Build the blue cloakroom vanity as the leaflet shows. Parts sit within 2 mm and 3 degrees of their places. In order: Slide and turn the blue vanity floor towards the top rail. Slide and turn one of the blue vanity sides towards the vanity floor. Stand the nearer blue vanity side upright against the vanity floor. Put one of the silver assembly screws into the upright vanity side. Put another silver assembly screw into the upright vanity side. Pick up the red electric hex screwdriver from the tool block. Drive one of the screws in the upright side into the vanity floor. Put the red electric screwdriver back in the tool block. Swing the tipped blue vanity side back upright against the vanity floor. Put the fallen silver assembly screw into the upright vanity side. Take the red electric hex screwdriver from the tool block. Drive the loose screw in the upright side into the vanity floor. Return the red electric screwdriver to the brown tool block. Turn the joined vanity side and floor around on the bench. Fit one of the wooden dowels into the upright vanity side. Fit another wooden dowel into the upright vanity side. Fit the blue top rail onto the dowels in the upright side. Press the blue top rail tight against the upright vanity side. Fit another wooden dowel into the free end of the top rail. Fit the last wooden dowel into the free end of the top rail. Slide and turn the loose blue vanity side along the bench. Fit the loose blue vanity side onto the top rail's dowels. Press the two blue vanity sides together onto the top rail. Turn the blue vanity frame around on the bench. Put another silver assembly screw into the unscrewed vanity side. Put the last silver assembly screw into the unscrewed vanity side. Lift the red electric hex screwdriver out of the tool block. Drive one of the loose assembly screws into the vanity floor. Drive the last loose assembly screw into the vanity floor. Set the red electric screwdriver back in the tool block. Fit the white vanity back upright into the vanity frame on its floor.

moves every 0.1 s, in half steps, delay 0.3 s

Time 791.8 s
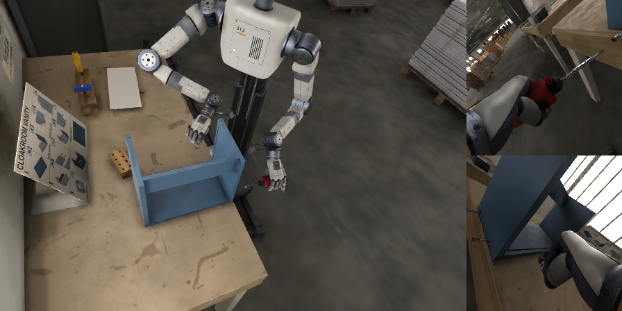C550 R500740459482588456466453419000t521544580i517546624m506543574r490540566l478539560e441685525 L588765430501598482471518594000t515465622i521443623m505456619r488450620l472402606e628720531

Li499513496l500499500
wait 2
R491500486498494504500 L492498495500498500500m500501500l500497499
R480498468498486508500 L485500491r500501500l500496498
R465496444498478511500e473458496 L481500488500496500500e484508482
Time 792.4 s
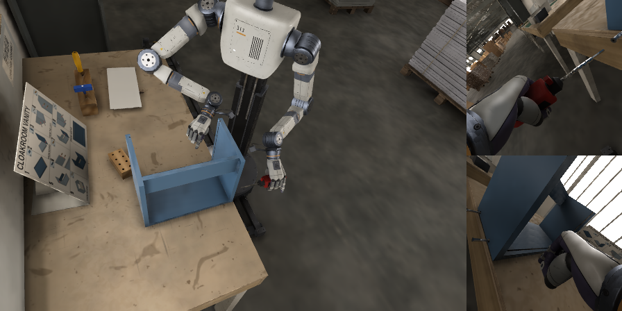C550 R500740459482588456466453419000t521544580i517546624m506544574r490540566l478539560e441685525 L587764430501598482471518594001t515465622i522442624m505456619r488450620l472405607e628720531

R453498426496470509500e468444494 L482500490500496500500e492506479
R450500411498466504500e468442494 L489498493e496504483
R455504403502466499500e477446493 Le500500493
R463506398505468492500e490458485
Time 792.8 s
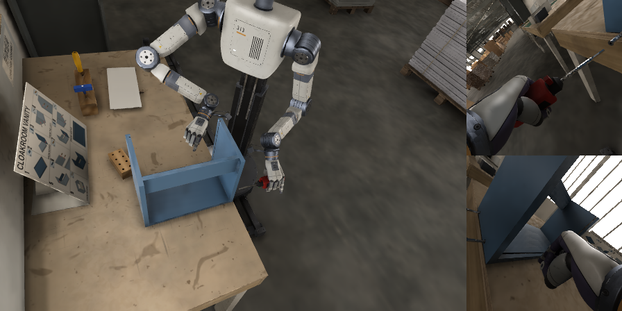C550 R496740451482587453478450416000t521544580i517546624m506543574r490540566l478539560e437677524 L585765429501598482469518594001t515465622i522442624m505456619r488450620l473403606e625721528

R472508392507470489500e504468473
R488510392509474487500e522480460
R500510391507478489500e537492450
R517508392505480492500e554502440
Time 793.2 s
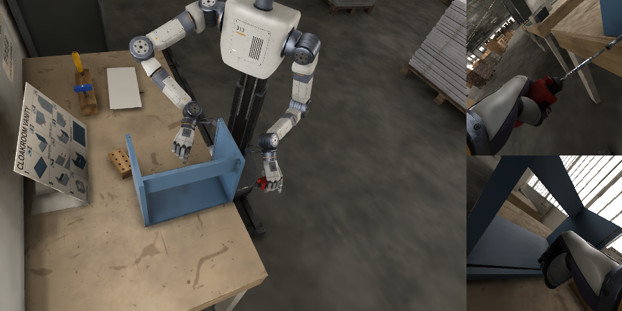C550 R487741432494587452497451413000t521544580i517546624m506543574r490540566l478539560e435669521 L584765428501598482469518593001t515465622i522442624m505456619r488450620l473403606e625721528

R528508395503484498500e568508436
R537508398501486502500e580510432
R539510409500490504500
R530518436500494504500
